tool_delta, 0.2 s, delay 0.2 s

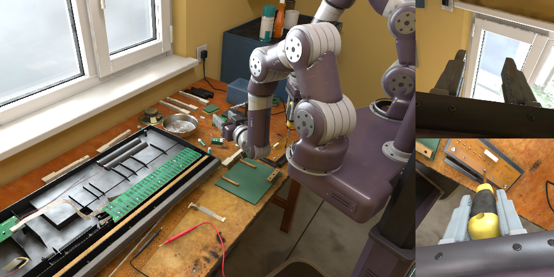R 328 614 1058, 0 100 -1, -10 1 100, 33. L 77 620 1032, -44 6 90, -90 0 -44, 50. Base. Camera 1553, 2 57 82, 100 -4 0

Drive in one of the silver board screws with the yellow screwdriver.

R501499495499500414467 L500500499 B500500500
